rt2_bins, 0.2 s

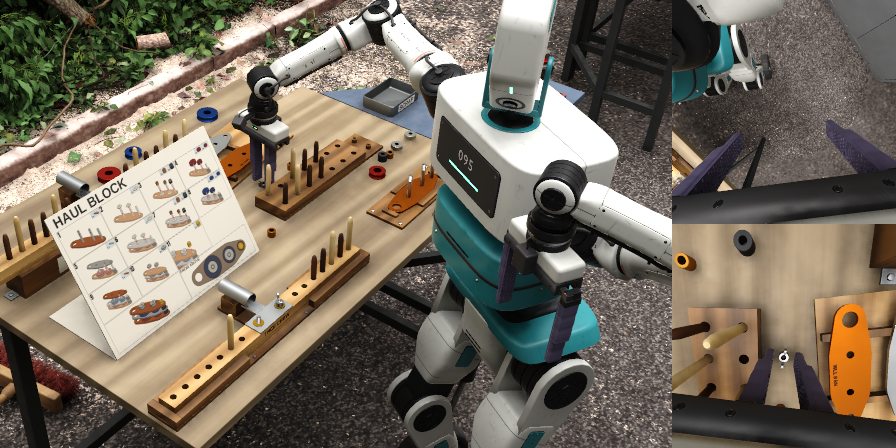R 306 -590 24, 0 0 -100, 38 -92 0, 32. L 204 312 322, 0 0 -100, 0 100 0, 128. Base. Camera 943 1140 1319, -34 -71 -61, -91 40 5

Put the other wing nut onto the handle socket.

0 128 128 122 128 128 128 192 128 128 128 128 128 128 0 128 128 128
